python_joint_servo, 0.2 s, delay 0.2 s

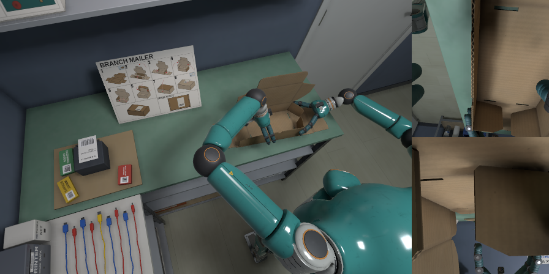R joints 47 51 -39 84 117 -60 -159, 502 -117 50, 6 86 -50, -100 8 2, 126, tips 0 -92 135, 12 75 146, -12 78 145. L joints 91 53 -79 91 113 -69 -132, 467 72 111, -12 -37 -92, 99 -10 -9, 111, tips 0 64 146, 12 -64 146, -12 -64 147. Torso joints 486. Base. Camera 93 478 959, 43 -15 -89, -30 -95 1
right.servo_j([0.813, 0.891, -0.684, 1.464, 2.044, -1.049, -2.774])
right.gripper.move(0.126)
right.move_thumb(0.000, -0.092, 0.135)
right.move_index(0.012, 0.075, 0.146)
right.move_middle(-0.012, 0.078, 0.145)
left.servo_j([1.583, 0.920, -1.380, 1.591, 1.975, -1.209, -2.310])
left.gripper.move(0.111)
left.move_thumb(0.000, 0.064, 0.146)
left.move_index(0.012, -0.064, 0.146)
left.move_middle(-0.012, -0.064, 0.147)
torso.move(0.486)
base.move(0.000, 0.000, 0.000)

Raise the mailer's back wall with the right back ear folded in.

right.servo_j([0.808, 0.891, -0.686, 1.466, 2.037, -1.038, -2.771])
right.move_thumb(0.000, -0.081, 0.141)
right.move_index(0.012, 0.060, 0.151)
right.move_middle(-0.012, 0.073, 0.147)
left.servo_j([1.387, 1.127, -1.259, 1.511, 2.154, -1.191, -2.699])
left.gripper.move(0.112)
left.move_thumb(0.000, 0.065, 0.146)
left.move_index(0.012, -0.063, 0.147)
left.move_middle(-0.012, -0.065, 0.146)
